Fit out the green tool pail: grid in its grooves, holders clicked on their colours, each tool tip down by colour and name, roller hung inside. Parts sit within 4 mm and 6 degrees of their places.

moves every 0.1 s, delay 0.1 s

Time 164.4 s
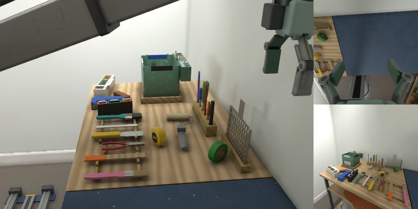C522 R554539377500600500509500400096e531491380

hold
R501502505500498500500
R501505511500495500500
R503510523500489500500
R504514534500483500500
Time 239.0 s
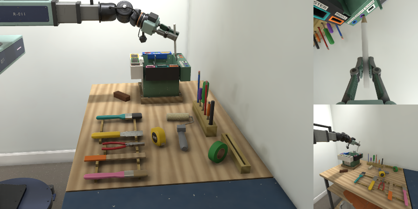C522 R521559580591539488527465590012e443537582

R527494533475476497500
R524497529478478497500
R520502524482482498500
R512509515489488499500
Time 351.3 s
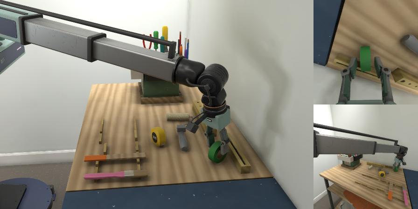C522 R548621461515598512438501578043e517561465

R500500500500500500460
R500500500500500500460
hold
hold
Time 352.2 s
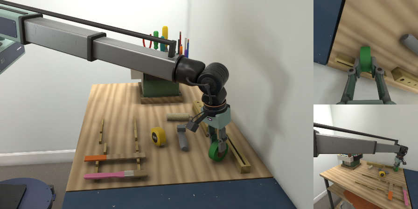C522 R548618461515598512438500578022e517560465

R490470546498492501500
R487467557498490501500
R486466564497489501500
R485465565497489501500
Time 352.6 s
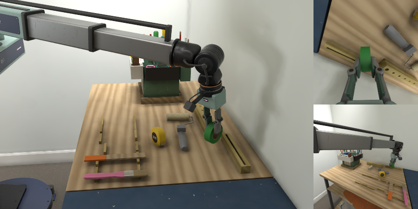C522 R545608475513598511431501573022e515550479

R484465566498488501500
R485465565498488501500
R485465566498488501500
R486465565498489501500
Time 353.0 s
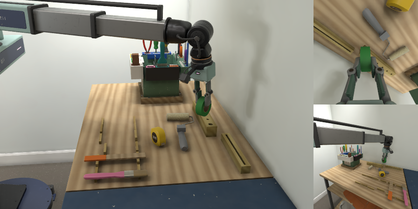C522 R539594501510599509420503561022e509536506

R485465566498489501500
R485465565497489501500
R485465566497488501500
R486465566498488501500
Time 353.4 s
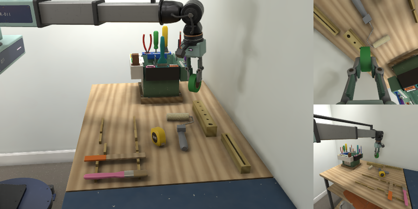C522 R534581525508599507413504549022e504524529

R485465565498488501500
R485465565498489501500
R485465565498489501500
R486465566498489501500
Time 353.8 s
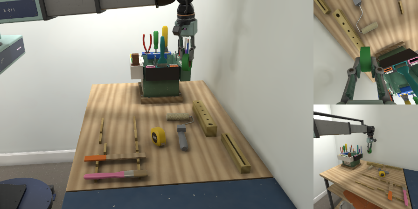C522 R529570545507600505407504537022e501516545

R485465565497488501500
R484466565497488502500
R479469565498488502500
R472475563498488502500
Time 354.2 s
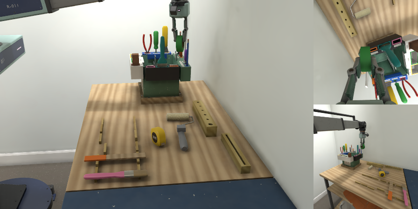C522 R523556572504600502402504521022e495502573

R460488556498487501500
R448502546499487501500
R439518531499488502500
R436528519500489502500
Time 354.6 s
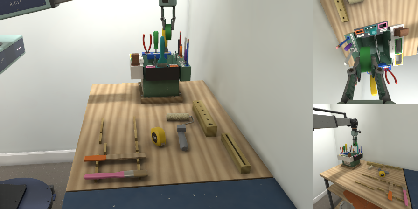C522 R508553591503600500400503506022e480502589

R436535510500490502500
R438537505500491502500
R446536502500493501500
R457532502500495501500
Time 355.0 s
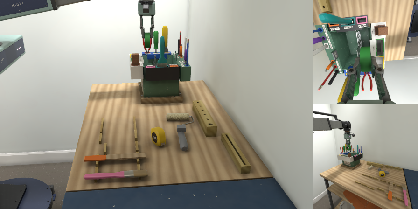C522 R486565595501600500400501493022e459513590

R474528501500497501500
R488522501
R497514500
hold
